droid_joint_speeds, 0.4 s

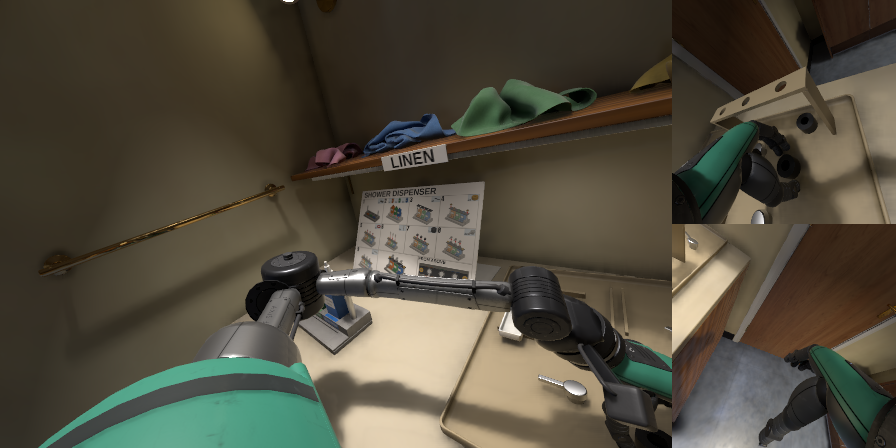R joints 37 54 -10 144 47 -101 46, 448 -217 94, 0 0 -100, 100 1 0, 96, tips 15 -12 123, 21 106 124, 4 106 125, -13 107 122, -28 104 102. L joints 100 71 -91 124 73 -50 19, 511 169 23, 0 0 -100, -79 62 0, 45, tips 15 -17 124, 24 -77 125, 6 -76 125, -10 -40 66, -21 -40 59. Torso joints 122. Base. Head 67 9. Camera 176 85 439, 32 91 -27, 88 -39 -27

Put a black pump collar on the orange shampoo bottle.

[0.00, 0.00, 0.00, 0.00, 0.00, 0.00, 0.00, 0.00, 0.000, 0.000, 0.000, 0.000, 0.000, 0.000, 0.000, 0.000, 0.000, 0.000, 0.000, 0.000, 0.000, 0.000, 0.000, 0.00, 0.00, 0.00, -0.01, 0.00, 0.00, -0.01, 0.69, 0.000, -0.022, -0.002, 0.000, 0.015, -0.001, 0.000, 0.016, 0.000, 0.000, 0.000, 0.000, 0.000, 0.000, 0.000, 0.000, 0.000, 0.000, 0.000, 0.00, 0.00]
